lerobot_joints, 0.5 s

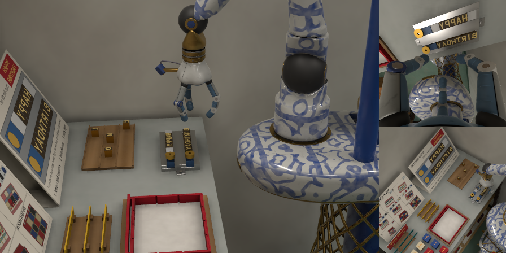R joints -66 -1 -80 137 0 43 124, 333 -64 140, 0 1 -100, -73 -68 -1, 62, tips 0 -39 147, 34 19 147, -34 19 147. Torso joints 528. Base. Camera 454 1406 851, -6 -89 -46, -100 8 -2
{"j1.pos": -66.3, "j2.pos": -0.8, "j3.pos": -79.6, "j4.pos": 137.5, "j5.pos": -0.3, "j6.pos": 43.0, "j7.pos": 123.8, "grip.pos": 43, "thumb_x.pos": 0.0, "thumb_y.pos": -39.1, "thumb_z.pos": 146.6, "index_x.pos": 33.7, "index_y.pos": 19.4, "index_z.pos": 146.5, "middle_x.pos": -33.5, "middle_y.pos": 19.4, "middle_z.pos": 146.8, "t1.pos": 527.9, "forward.pos": 0.0, "left.pos": 0.0, "turn_left.pos": 0.0}

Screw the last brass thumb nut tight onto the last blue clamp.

{"j1.pos": -63.2, "j2.pos": -6.5, "j3.pos": -75.0, "j4.pos": 137.7, "j5.pos": -8.7, "j6.pos": 44.8, "j7.pos": 128.0, "grip.pos": 44, "thumb_x.pos": 0.0, "thumb_y.pos": -38.6, "thumb_z.pos": 146.6, "index_x.pos": 33.4, "index_y.pos": 19.3, "index_z.pos": 146.4, "middle_x.pos": -33.5, "middle_y.pos": 19.2, "middle_z.pos": 146.7, "t1.pos": 527.1, "forward.pos": 0.0, "left.pos": 0.0, "turn_left.pos": 0.0}
